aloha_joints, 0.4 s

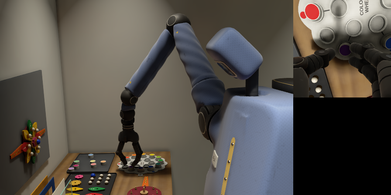R joints -2 135 -45 124 -30 16 -40, 379 -724 54, 1 -1 -100, -90 43 -1, 27, tips 0 -25 177, 15 24 178, -15 25 178. Torso joints 572. Base. Camera 523 941 707, -15 -97 -18, -99 15 -4
[-0.041, 2.356, -0.782, 2.161, -0.516, 0.283, -0.690, 0.17, 0.000, -0.025, 0.177, 0.015, 0.024, 0.178, -0.015, 0.025, 0.178, 0.572, 0.000, 0.000, 0.000]

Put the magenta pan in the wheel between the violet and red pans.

[-0.176, 2.345, -0.626, 2.011, -0.531, 0.386, -0.847, 0.20, 0.000, -0.027, 0.177, 0.015, 0.026, 0.178, -0.015, 0.026, 0.178, 0.573, 0.000, 0.000, 0.000]
